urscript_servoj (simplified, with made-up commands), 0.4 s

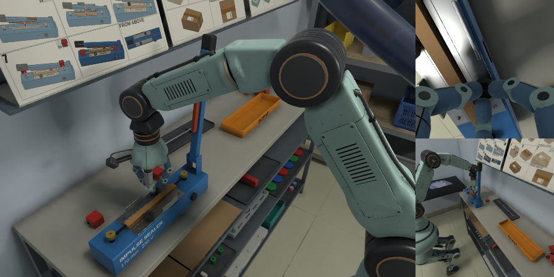R joints -10 20 87 -3 62 64, 503 87 930, 0 -1 -100, 60 -80 1, 9, tips 0 -12 144, 11 7 144, -12 5 145. Torso joints 165. Base. Camera 51 494 1489, 47 -68 -57, -82 -58 1
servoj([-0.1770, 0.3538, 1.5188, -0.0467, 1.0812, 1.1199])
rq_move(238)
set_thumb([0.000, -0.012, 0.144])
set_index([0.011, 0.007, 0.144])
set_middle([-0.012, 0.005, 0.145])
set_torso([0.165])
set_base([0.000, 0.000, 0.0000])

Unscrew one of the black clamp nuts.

servoj([-0.1740, 0.3556, 1.5214, -0.0400, 1.0757, 0.1941])
rq_move(255)
set_thumb([0.000, -0.006, 0.141])
set_index([0.000, 0.001, 0.138])
set_middle([0.000, 0.000, 0.137])
set_base([0.000, 0.000, 0.0001])
